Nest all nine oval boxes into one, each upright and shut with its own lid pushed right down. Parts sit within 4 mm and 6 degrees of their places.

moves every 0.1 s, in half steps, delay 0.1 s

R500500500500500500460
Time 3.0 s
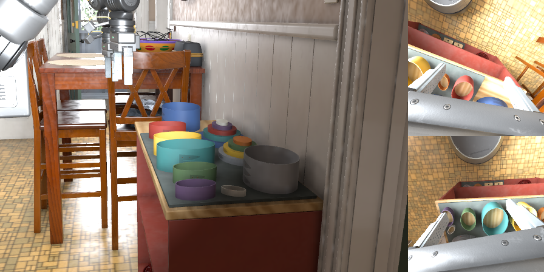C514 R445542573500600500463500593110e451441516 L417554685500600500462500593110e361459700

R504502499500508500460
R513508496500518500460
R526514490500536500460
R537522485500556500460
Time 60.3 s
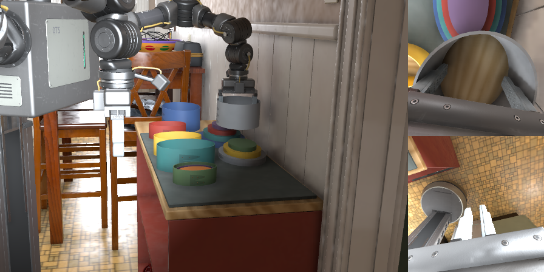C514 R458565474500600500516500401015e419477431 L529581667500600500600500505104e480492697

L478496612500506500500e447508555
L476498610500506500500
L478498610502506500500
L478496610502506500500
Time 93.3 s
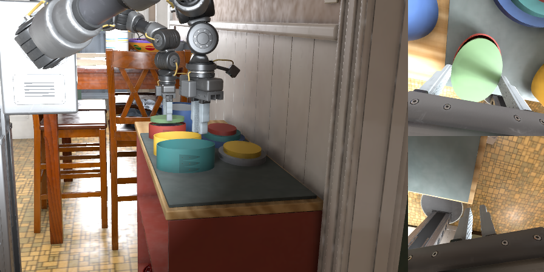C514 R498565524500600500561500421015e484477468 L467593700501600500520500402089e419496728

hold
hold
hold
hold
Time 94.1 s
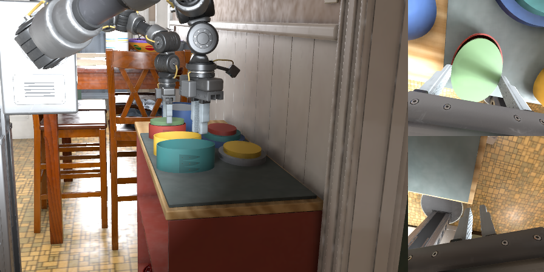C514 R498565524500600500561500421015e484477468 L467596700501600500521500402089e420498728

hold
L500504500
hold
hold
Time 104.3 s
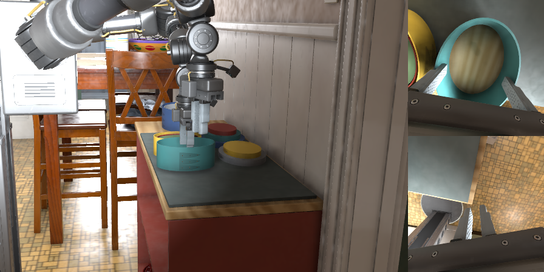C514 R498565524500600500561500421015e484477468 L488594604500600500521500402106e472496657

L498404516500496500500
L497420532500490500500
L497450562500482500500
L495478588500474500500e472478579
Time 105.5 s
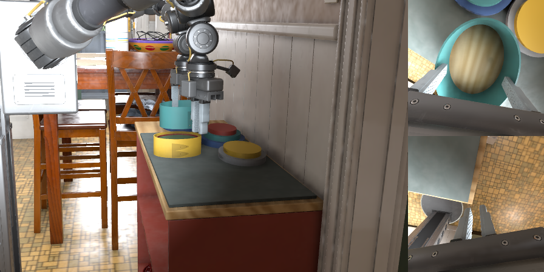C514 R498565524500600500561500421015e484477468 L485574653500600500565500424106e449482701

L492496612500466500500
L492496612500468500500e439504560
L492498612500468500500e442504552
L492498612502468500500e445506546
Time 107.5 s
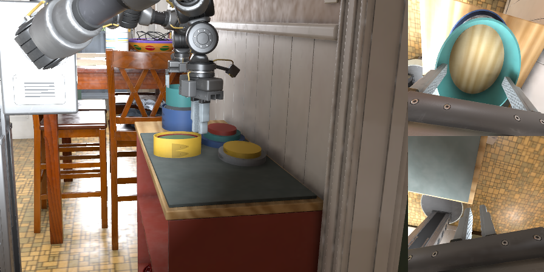C514 R498565524500600500561500421015e484477468 L478575758500600500598500522106e427495724

hold
hold
hold
hold
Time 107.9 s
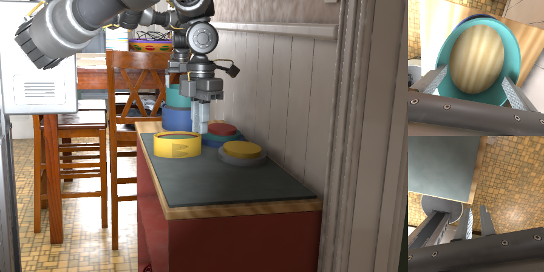C514 R498565524500600500561500421015e484477468 L477575758501600500598499522106e427494724

L500518500500498500500
L500538498
L500556500
L502566500
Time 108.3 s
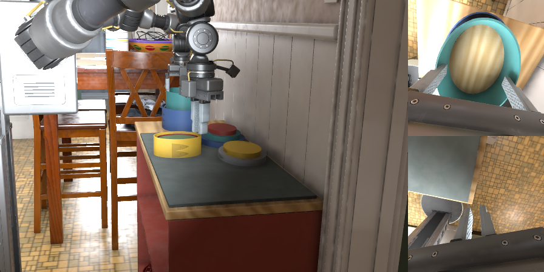C514 R498565524500600500561500421015e484477468 L478582758500600500597500523106e427498724

L500572500
L500570500
L500558500
L500544498
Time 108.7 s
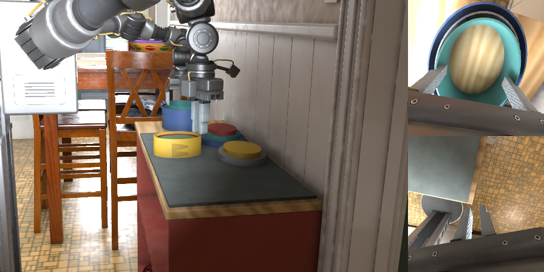C514 R498565524500600500561500421015e484477468 L478595758500600500597500523106e428505725

L500524500
L500508500
hold
hold
L500500500500500500490
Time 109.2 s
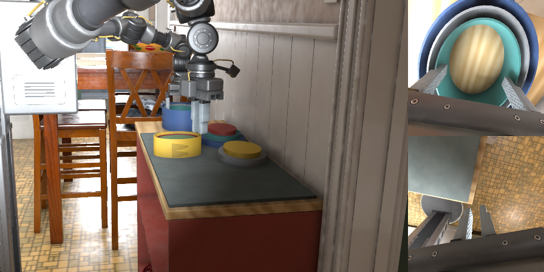C514 R498565524500600500561500421015e484477468 L478599758500600500597500523106e429509725

hold
hold
hold
hold
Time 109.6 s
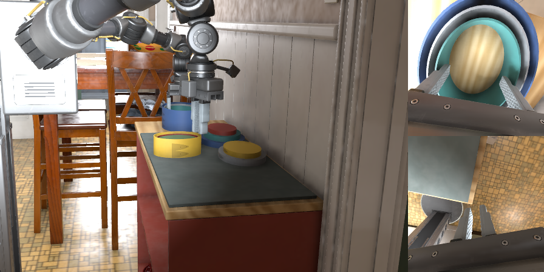C514 R498565524500600500561500421015e484477468 L478599758500600500597500523096e429509725

hold
L498484500
L500462500
L500434498
L505418491500500500514
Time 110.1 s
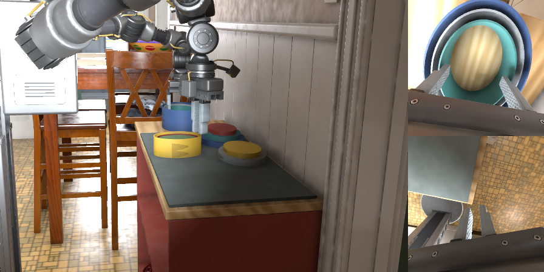C514 R498565524500600500561500421015e484477468 L478592758501600500597499523096e428505725

L519434466
L535464440
L546492420
L554502409
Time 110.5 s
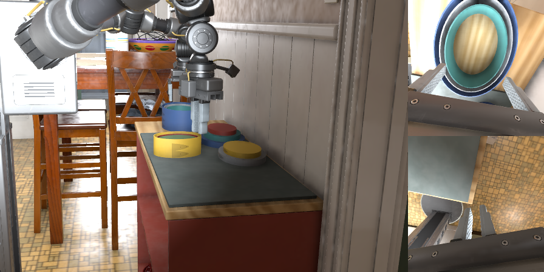C514 R498565524500600500561500421015e484477468 L482583750501600500597499523110e428499724

L557506403500502502500
L557506403
L557508403
L557508403e546496462
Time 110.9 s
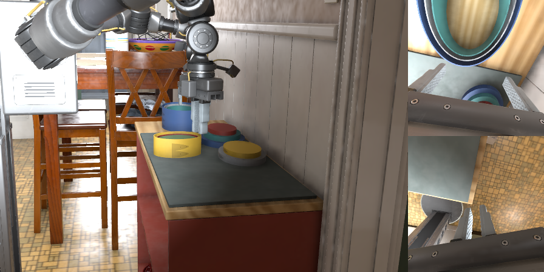C514 R498565524500600500561500421015e484477468 L495585728500600501598500522110e437500718

L557512403e549496457
L556514405e551504453
L557518403498502500500e554512447
L556520405
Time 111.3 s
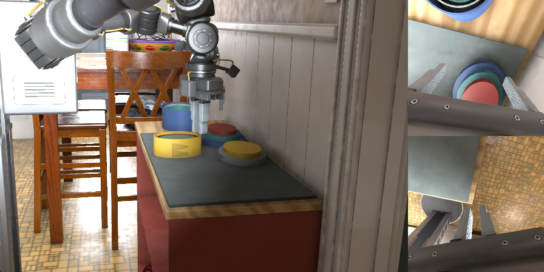C514 R498565524500600500561500421015e484477468 L507588708500600500598500521110e448500708

L554520407
L551520413
L540514431
L527510453
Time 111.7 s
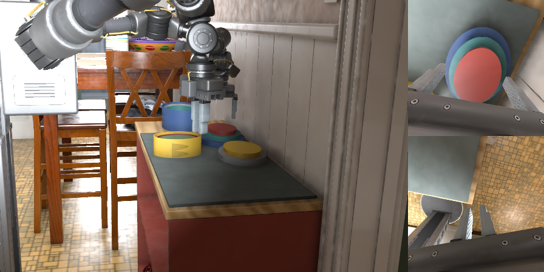C514 R498565524500600500561500421015e484477468 L517592691500600500598500521110e459504695

L513504478
L503502492
hold
hold
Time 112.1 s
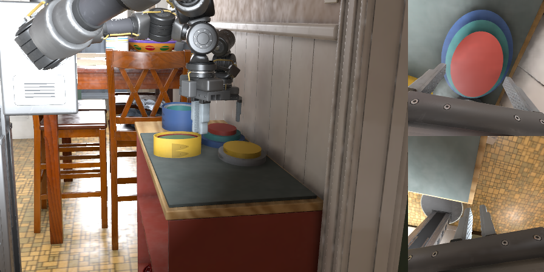C514 R498565524500600500561500421015e484477468 L519592688500600500598500521110e460505693

hold
L500514500
L500526502
L500532502
L502526502
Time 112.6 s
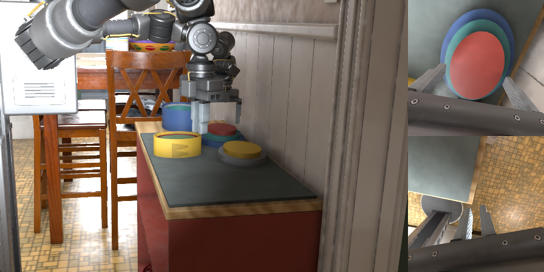C514 R498565524500600500561500421015e484477468 L519596688500600500598500521110e461508692

L500516500
hold
hold
L500498500500502500484
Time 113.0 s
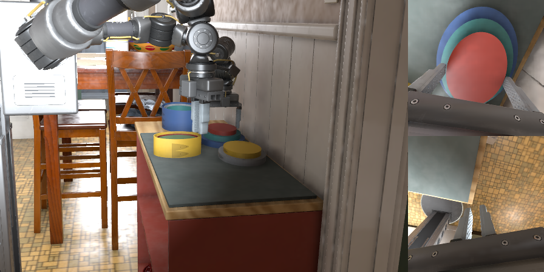C514 R498565524500600500561500421015e484477468 L519598688500600500598500521110e461509692

hold
L500500500
hold
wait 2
L497484495500502500500
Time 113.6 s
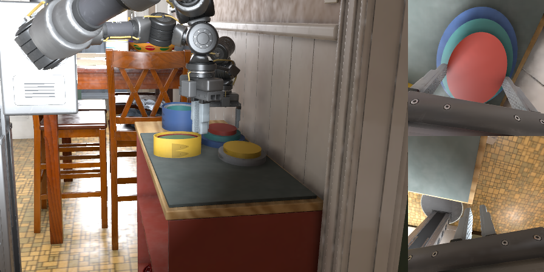C514 R498565524500600500561500421015e484477468 L519598688500600500598500520105e461509692

L490468488500510500500
L472458470500530500500
L455460451500550500500
L445464437500562500500e476450525
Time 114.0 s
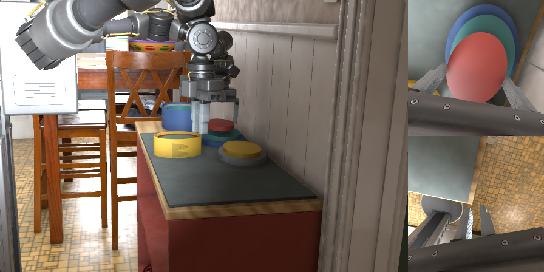C514 R498565524500600500561500421015e484477468 L515592684500600500600500506105e459505695

L439472430500568500500e481458517
L438484428500570502500e486468510
L440492428500568502500
L439498430500568502500
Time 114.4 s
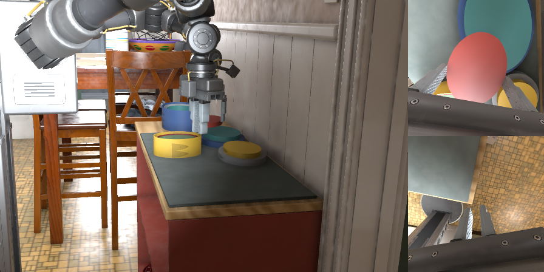C514 R498565524500600500561500421015e484477468 L502587668500600501589500454105e454495699

L439500430500570502500
L438504428500570502500
L440504428500568502500
L439506430500568502500
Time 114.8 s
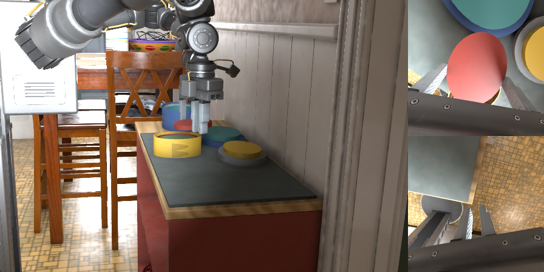C514 R498565524500600500561500421015e484477468 L489588654500600501557501418105e455493697

L443506435498564500500e514490476
L453504449498550500500
L469502465500534502500
L486504482500518502500
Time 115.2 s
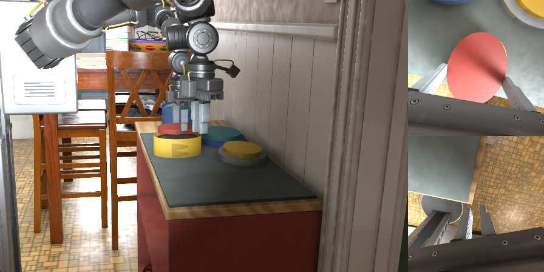C514 R498565524500600500561500421015e484477468 L480589643500600501523500403105e458492693

L495508493
L500508500
L500506502
L500504502
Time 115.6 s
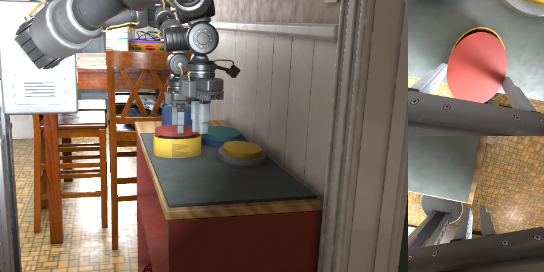C514 R498565524500600500561500421015e484477468 L479590642500600500521500402105e459493692

hold
L500500500
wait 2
L500508500
L502516500
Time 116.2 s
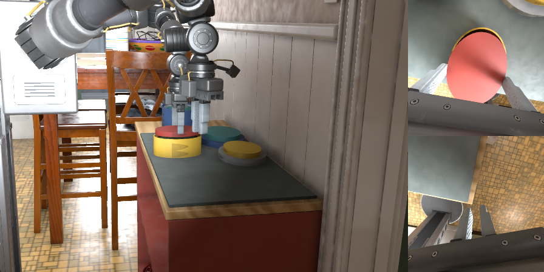C514 R498565524500600500561500421015e484477468 L479591643500600500521500402105e459493692

L502522500
L502518500
L500512500
hold
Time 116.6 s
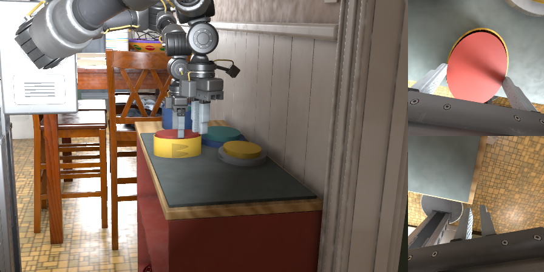C514 R498565524500600500561500421015e484477468 L480595643500600500521500402105e459496692

hold
hold
L500498500500502500510
hold
hold
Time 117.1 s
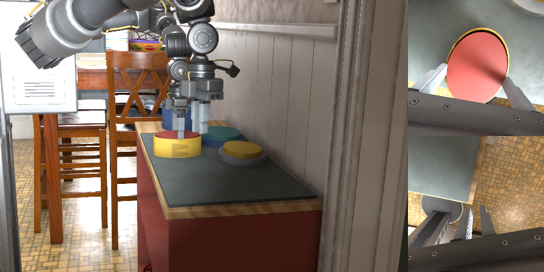C514 R498565524500600500561500421015e484477468 L480595643500600500520500402105e459496692

L498500500
hold
hold
L500500500
hold
hold
L500500500500500500470
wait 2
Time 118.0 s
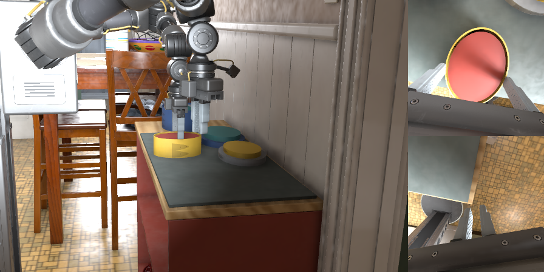C514 R498565524500600500561500421015e484477468 L480595642500600500520500402110e460496692

hold
hold
hold
L500502500500498500500
L500506500500496500500
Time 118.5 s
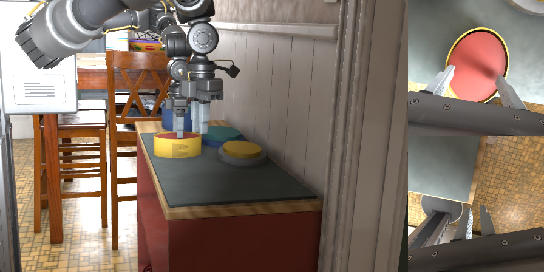C514 R498565524500600500561500421015e484477468 L480595642500600500520500402080e460497692

L498508500
L498508500
L500504500500500498514
L500500500
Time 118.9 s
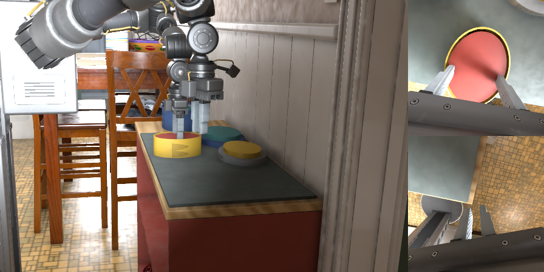C514 R498565524500600500561500421015e484477468 L479596642500600500522500402080e460498692

L500500500500500500500
hold
hold
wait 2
L501484506500498500500
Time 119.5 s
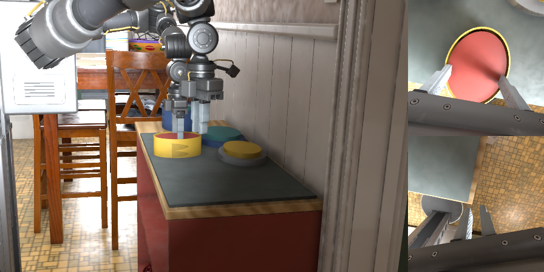C514 R498565524500600500561500421015e484477468 L479596642500600500522500402090e460497692

L499468518500492500500
L499456546500482500500
L497456576500470500500
L498460599500462500500
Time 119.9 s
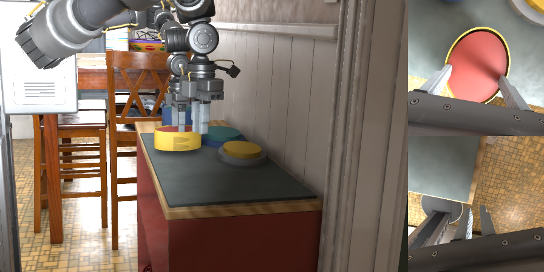C514 R498565524500600500561500421015e484477468 L479590649500600500530500405090e457494696

L496464609500458500500e431476571
L498466611500456500500e430478565
L498464607500456500500e431482559
L498464607500458500500e434486551
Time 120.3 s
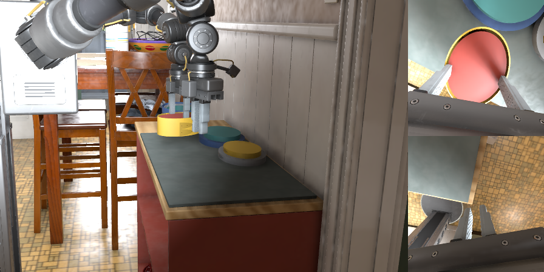C514 R498565524500600500561500421015e484477468 L479582673500600500560500420090e439489713

L498464609500458500500
L498466611500458500500
L496466609502458500500
L498468609502456500500e454488524
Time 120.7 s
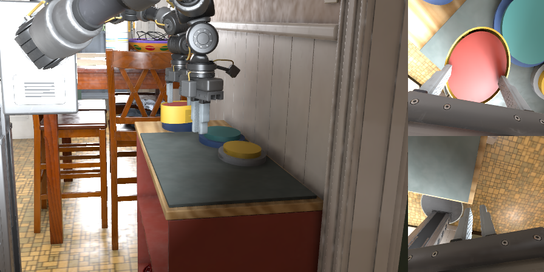C514 R498565524500600500561500421015e484477468 L479575696500600500581500441090e427487722

L498472609502456500500e459480516
L498478611500456500500e468484511
L500486613502456500500
L500494613502456500500
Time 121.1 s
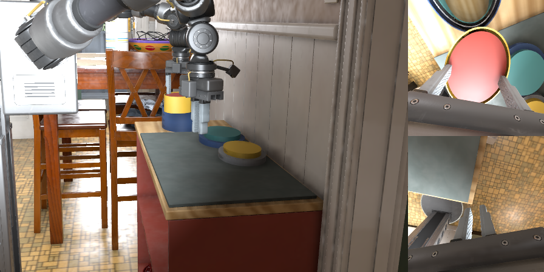C514 R498565524500600500561500421015e484477468 L478571718500600500595500469090e420485725

L498498613502456500500
L498502613502456498500
L498504611502456498500
L499506605502458500500
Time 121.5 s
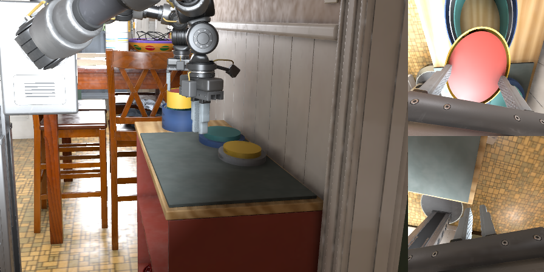C514 R498565524500600500561500421015e484477468 L478571742500600500600500501090e420489726

L499506593502464500500
L502506569502472500500
L501504547502482500500
L501500522502490500500
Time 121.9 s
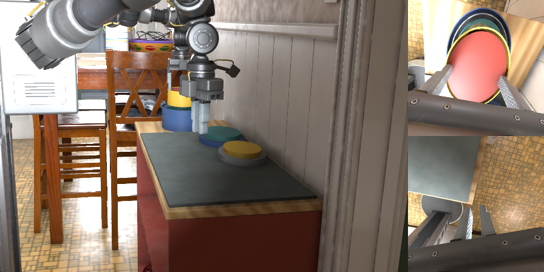C514 R498565524500600500561500421015e484477468 L478573756500600500598500521090e426492724

hold
hold
hold
L502498500
hold
